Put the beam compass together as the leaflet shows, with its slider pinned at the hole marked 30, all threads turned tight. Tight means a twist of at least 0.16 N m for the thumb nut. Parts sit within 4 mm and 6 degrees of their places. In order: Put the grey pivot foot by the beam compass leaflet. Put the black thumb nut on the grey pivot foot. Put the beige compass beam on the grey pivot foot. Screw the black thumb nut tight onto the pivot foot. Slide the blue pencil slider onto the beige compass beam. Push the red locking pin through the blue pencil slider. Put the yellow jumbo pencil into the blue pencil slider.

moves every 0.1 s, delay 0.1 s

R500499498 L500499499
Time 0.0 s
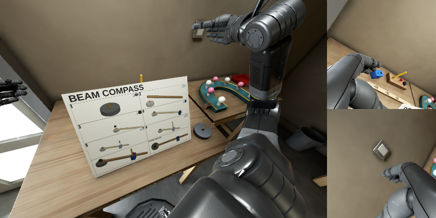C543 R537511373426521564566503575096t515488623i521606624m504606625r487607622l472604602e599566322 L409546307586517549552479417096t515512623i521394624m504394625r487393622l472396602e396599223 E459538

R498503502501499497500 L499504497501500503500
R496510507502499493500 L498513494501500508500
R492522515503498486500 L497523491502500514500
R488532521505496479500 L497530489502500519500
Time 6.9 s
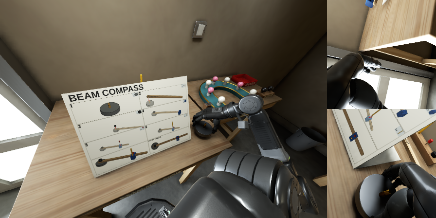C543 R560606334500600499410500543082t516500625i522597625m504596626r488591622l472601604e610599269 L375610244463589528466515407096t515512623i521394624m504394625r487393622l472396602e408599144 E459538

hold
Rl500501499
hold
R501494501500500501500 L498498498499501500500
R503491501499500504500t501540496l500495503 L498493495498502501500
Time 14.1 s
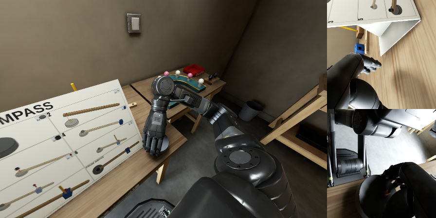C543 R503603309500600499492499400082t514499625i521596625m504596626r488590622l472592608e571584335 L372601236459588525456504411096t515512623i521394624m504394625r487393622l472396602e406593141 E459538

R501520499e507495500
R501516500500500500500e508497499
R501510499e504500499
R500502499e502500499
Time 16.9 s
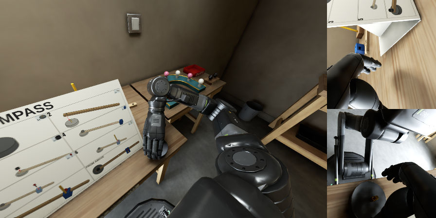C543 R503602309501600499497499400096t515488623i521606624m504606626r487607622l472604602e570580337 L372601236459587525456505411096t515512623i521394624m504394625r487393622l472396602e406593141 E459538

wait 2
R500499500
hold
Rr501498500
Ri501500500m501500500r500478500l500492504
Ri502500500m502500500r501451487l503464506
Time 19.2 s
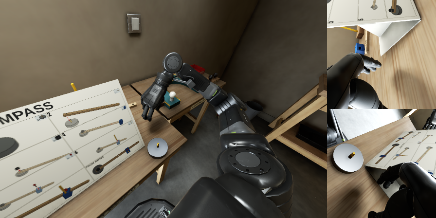C543 R493588343491598516438507422054t515511625i524580626m506581626r490540567l479539560e576572337 L372601236458587525456505411096t515512623i521394624m504394625r487393622l472396602e406593141 E459538

R467496549502526507500t500499500m500499500
R464497546501526507500t500504499i500497499m500497499r500501499l500500499
R460497544500527507500t500502500i500500499m500500499l500500499
R457498541498527506500t500502500l501500500
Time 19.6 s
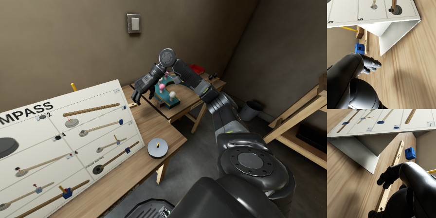C543 R479587363489597520413500450048t515515624i524578625m506578625r490540566l479539559e566574340 L372601236459587525456504411096t515512623i521394624m504394625r487393622l472396602e406593141 E459538

R454498539497527505500i500502500m500501500l500500501
R452499535496527504500
R449500532495527504500
R446500529494528503500e452493504
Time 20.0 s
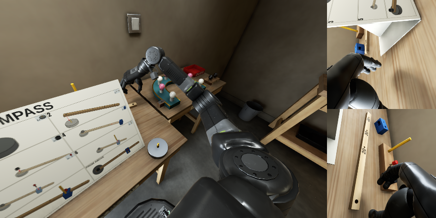C543 R460587378491598517401493486050t515514625i524580625m506579625r490541566l478539560e549574343 L372601236458588525456504411096t515512623i521394624m504394625r487393622l472396602e406593141 E459538

R445501527493528502500
R444501523493528500500
R442503520492528499500
R443504516492527498500
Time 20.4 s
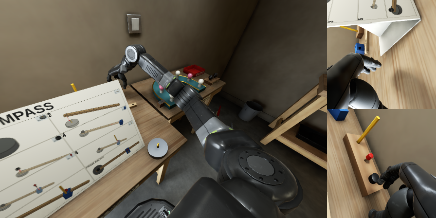C543 R438588388496600508404494526050t515514625i524580625m506579625r490541566l478539560e526569343 L372601236458588525456504410096t515512623i521394624m504394625r487393622l472396602e406593141 E459538

R450506511493524498500
R465509506496519498500
R480508502498512498500
R492505501
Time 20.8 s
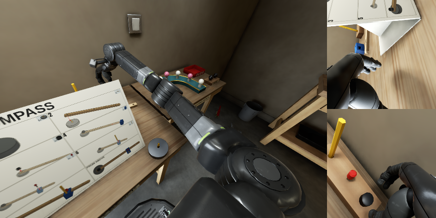C543 R423591392500600500414500551050t515514625i524580625m506579625r490541566l478539560e507561337 L372601236459588525456505411096t515512623i521394624m504394625r487393622l472396602e407593141 E459538

hold
hold
R501499499
hold
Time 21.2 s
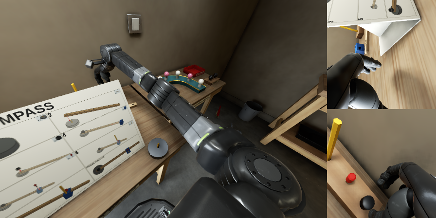C543 R422592392500600500415500552050t515514625i524580625m506579625r490541566l478539560e505561336 L372601236459588525456505411096t515512623i521394624m504394625r487393622l472396602e407593141 E459538

hold
R502499499500501500500
R503499499
hold
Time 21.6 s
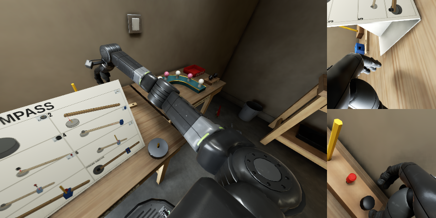C543 R423592391500600500415500553050t515514625i524580625m506579625r490541566l478539560e506561337 L372601236459588525456505411096t515512623i521394624m504394625r487393622l472396602e407593141 E459538

hold
hold
R502507499
R503515499500499501500
R504521500
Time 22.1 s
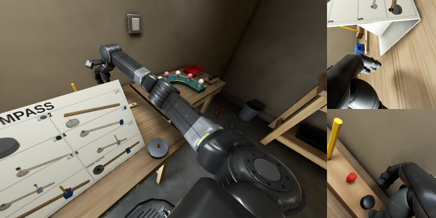C543 R423594391500600500415500553050t515514625i524580625m506579625r490541566l478539560e507564337 L372601236459588525456505411096t515512623i521394624m504394625r487393622l472396602e407593141 E459538

R503520500t500503500i500498501m500498501
R502518499t500504499i500498500m500499500l500500499
R502515499t501513498i499494499m500495499r500500498l501500498
R502508500t500503500i500498500m500498500r500499500l501500500
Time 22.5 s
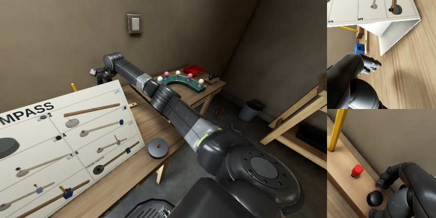C543 R424602391500600500415500552045t515518624i524578625m506578625r490541566l478539560e509569337 L372601236459588525456505411096t515512623i521394624m504394625r487393622l472396602e407593141 E459538

Rt500498500r500500501
Rm500501501l500500501
R501499500t500501500i500497500m500498500
Rt500504500i500494500m500495500
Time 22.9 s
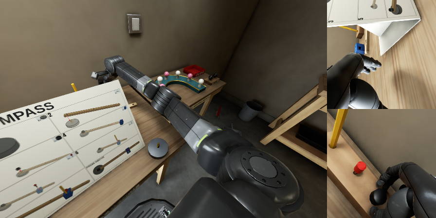C543 R424604391500600500415500552043t515518624i524576626m506576625r490540566l479539560e509569337 L372601236459588525456505411096t515512623i521394624m504394625r487393622l472396602e407593141 E459538

Rm500495500
Rt500504500i500495500m500495500
Ri500494500m500495500
Rt500503500i500494500m500495500
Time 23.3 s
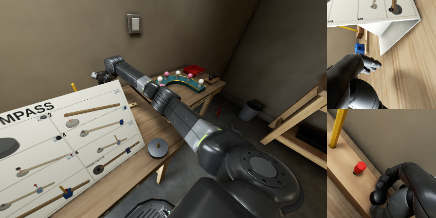C543 R424604391500600500415500552032t515523624i524570626m506570625r490540566l479539560e509569337 L372601236459588525456505411096t515512623i521394624m504394625r487393622l472396602e407593141 E459538

Rt500503500i500494500m500495500
Rt500499500i500499500m500495500
Rt500507499i499496499m500497499r500500499l500500499
Rt502521494i498490496m500492496r500500497l500500498
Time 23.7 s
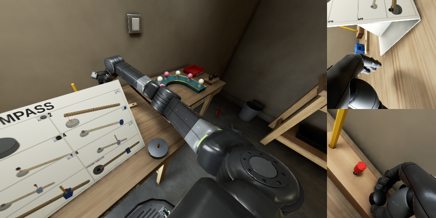C543 R424604391500600500415500552028t515523624i524565626m506566626r490540566l479539560e509569337 L372601236459588525456505411096t515512623i521394624m504394625r487393622l472396602e407593141 E459538

Rt503532489i498485495m499488494l501500497
Rt502525492i499489496m499490495r500500497
Rt502524492i498487496m499488495r500500497l501501497
R501494500t502524492
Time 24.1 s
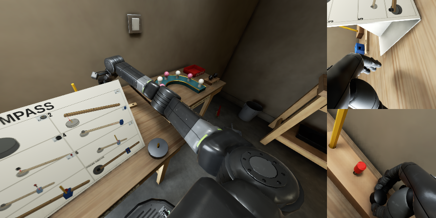C543 R424604391500600500415500552023t515527624i524564625m505565625r490540563l479539557e509569337 L372601236459588525456505411096t515512623i521394624m504394625r487393622l472396602e407593141 E459538

R502488500i498486496r500500497l500500498
R501481499t502525492m500487495r500500497l500500498
R502478499t502525491l500500498
R501479500t503526491r500501497l500501498
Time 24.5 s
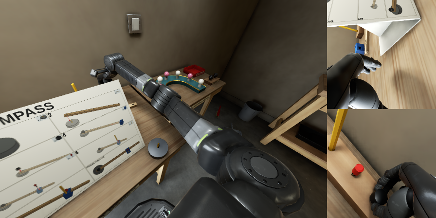C543 R424599391500600500415500552022t515527624i525563625m505565625r491540559l479540554e508566337 L372601236459588525456505411096t515512623i521394624m504394625r487393622l472396602e407593141 E459538

R501484500l500501498
R501491500
Ri497486495r499501499l500501499
hold
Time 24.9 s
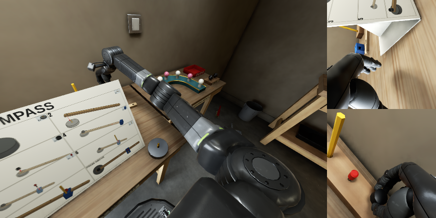C543 R424594391500600500415500552022t515527624i525563625m505565625r491541557l479541552e508564337 L372601236459588525456505411096t515512623i521394624m504394625r487393622l472396602e407593141 E459538

hold
Rr500501499l500500499
Li501500500r500508501l500501501
Li502500500m501500500r500538496l502520507
Lm502500500r502563471l505552498
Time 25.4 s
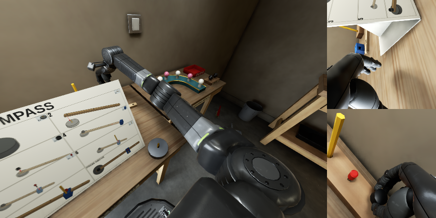C543 R424594391500600500415500552022t515527624i525563625m505565625r490542556l478542551e508564337 L372601236459588525456505411096t515512623i522395624m504394625r487406623l472400605e407593141 E459538

Li502500500r502555450l507563471
Lr502528451l505542452
Lr501505472
Ll501500484
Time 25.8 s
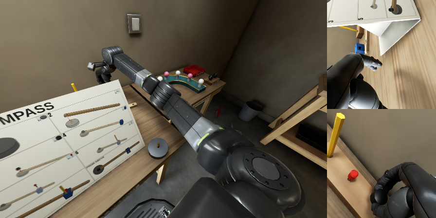C543 R424594391500600500415500552022t515527624i525563625m505565625r490542556l478542551e508564337 L372601236459588525456505411096t515512623i524395624m506394625r490460569l478462565e407593141 E459538

Lr500499497l501500498
R504496500 L497498502t500495501i500509501m500506500r500500498l500500497
R510491501500500499500 L490496506t500489501i500514501m500511500
R517488502500501498500 L479493511502501499500t500489501i500514500m500512500
